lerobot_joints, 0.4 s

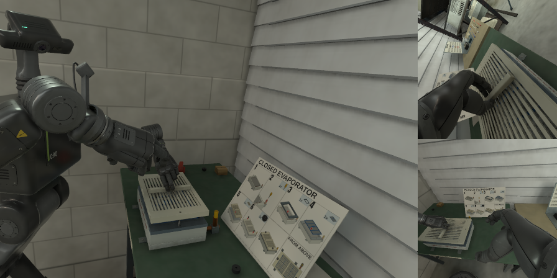R joints 61 79 -26 118 111 -71 45, 370 -244 395, -11 64 -76, 98 18 1, 78, tips 15 0 124, 24 93 126, 7 94 125, -10 41 66, -21 39 60. L joints 31 43 -31 131 52 -79 -21, 400 140 143, 36 12 -92, -34 94 -2, 9, tips 15 -34 124, 23 -58 125, 6 -58 125, -10 -43 56, -22 -42 50. Torso joints 365. Base. Camera 506 -767 609, 3 96 -27, 99 0 10
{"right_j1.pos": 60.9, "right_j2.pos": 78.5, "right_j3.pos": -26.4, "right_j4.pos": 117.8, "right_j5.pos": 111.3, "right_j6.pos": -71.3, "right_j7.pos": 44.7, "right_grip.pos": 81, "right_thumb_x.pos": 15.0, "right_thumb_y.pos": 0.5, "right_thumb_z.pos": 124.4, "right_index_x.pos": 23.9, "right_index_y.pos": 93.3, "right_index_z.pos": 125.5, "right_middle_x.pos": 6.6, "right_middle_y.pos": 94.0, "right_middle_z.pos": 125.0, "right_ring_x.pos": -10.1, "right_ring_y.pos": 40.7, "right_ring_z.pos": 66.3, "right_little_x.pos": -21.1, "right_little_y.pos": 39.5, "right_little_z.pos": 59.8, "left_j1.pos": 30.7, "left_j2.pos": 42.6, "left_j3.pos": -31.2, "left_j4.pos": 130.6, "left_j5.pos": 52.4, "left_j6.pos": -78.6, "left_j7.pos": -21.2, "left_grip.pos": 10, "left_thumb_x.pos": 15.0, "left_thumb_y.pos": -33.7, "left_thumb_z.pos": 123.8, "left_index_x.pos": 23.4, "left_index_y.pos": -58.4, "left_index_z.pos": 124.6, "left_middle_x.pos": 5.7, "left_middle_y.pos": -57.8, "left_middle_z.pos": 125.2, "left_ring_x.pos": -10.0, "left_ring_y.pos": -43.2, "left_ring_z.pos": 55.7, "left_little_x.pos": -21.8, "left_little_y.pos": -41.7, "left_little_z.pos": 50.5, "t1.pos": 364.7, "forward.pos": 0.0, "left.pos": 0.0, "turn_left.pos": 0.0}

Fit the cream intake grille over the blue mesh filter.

{"right_j1.pos": 60.9, "right_j2.pos": 78.5, "right_j3.pos": -26.4, "right_j4.pos": 117.8, "right_j5.pos": 111.3, "right_j6.pos": -71.3, "right_j7.pos": 44.7, "right_grip.pos": 81, "right_thumb_x.pos": 15.0, "right_thumb_y.pos": 0.1, "right_thumb_z.pos": 123.9, "right_index_x.pos": 23.9, "right_index_y.pos": 93.7, "right_index_z.pos": 125.6, "right_middle_x.pos": 6.7, "right_middle_y.pos": 93.8, "right_middle_z.pos": 125.0, "right_ring_x.pos": -10.1, "right_ring_y.pos": 40.8, "right_ring_z.pos": 66.0, "right_little_x.pos": -21.7, "right_little_y.pos": 39.5, "right_little_z.pos": 59.3, "left_j1.pos": 30.2, "left_j2.pos": 42.7, "left_j3.pos": -31.3, "left_j4.pos": 130.5, "left_j5.pos": 52.0, "left_j6.pos": -78.1, "left_j7.pos": -21.4, "left_grip.pos": 0, "left_thumb_x.pos": 14.5, "left_thumb_y.pos": -46.7, "left_thumb_z.pos": 119.8, "left_index_x.pos": 22.1, "left_index_y.pos": -53.8, "left_index_z.pos": 123.3, "left_middle_x.pos": 5.4, "left_middle_y.pos": -50.3, "left_middle_z.pos": 121.9, "left_ring_x.pos": -10.1, "left_ring_y.pos": -43.4, "left_ring_z.pos": 55.5, "left_little_x.pos": -21.1, "left_little_y.pos": -40.9, "left_little_z.pos": 51.1, "t1.pos": 364.8, "forward.pos": 0.1, "left.pos": 0.1, "turn_left.pos": 0.0}
